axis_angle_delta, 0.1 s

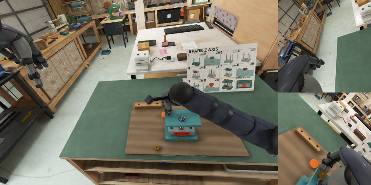R 526 -151 169, 0 0 -100, 93 -37 0, 21, tips 15 28 124, 24 64 125, 6 64 126, -11 42 56, -22 41 51. L 584 222 497, 0 0 -100, -100 0 0, 96, tips 15 12 123, 21 -106 124, 4 -106 125, -13 -107 122, -28 -104 102. Base. Camera 188 97 646, 72 -26 -64, -44 -89 -13

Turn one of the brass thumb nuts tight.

right position: -0.1 0.0 0.2; rotation: 0.00 0.00 1.00 27.0; gripper: 2.7; thumb: -0.1 -0.4 0.0; index: 0.0 0.4 0.0; middle: 0.0 0.4 0.0; ring: 0.0 0.0 0.0; little: 0.0 0.0 0.0
left position: 0.0 0.0 0.0
base: 0.0 0.0 0.0
